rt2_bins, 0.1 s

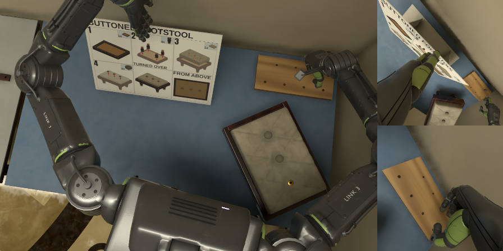R 586 -252 129, -21 -27 -94, 82 48 -32, 22, tips 16 21 106, 17 73 107, 6 44 74, -10 40 66, -21 39 60. L 515 204 391, 13 -88 -46, 1 -46 89, 30, tips 55 -104 75, 27 -144 97, 4 -154 102, -18 -145 98, -40 -123 85. Base. Camera 113 21 1236, 17 6 -98, 31 -95 0

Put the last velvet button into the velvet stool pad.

0 132 127 125 129 124 113 195 128 128 128 128 128 128 128 128 128 128 128 128 128 128 128 128 128 128 128 128 128 175 128 128 128 128 128 128 128 128 128 128 128 128 128 128 128 128 128 128
